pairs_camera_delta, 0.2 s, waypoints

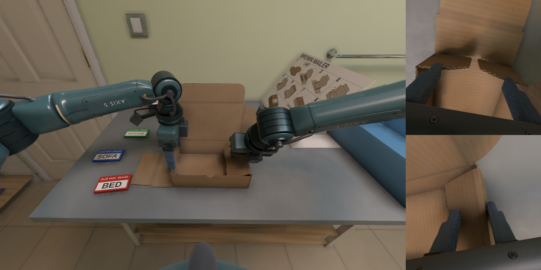R 120 62 499, -10 38 92, 99 7 8, 38. L -87 56 488, -1 79 61, 5 -61 79, 85. Base. Head 0 38. Camera 417, 0 -79 -61

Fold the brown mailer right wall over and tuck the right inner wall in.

R: position x=+0 y=+9 z=+13 rotation rx=+4.7 ry=+6.4 rz=-2.4 grip=-1 | L: position x=+0 y=+2 z=+1 rotation rx=+0.0 ry=+0.1 rz=-0.1
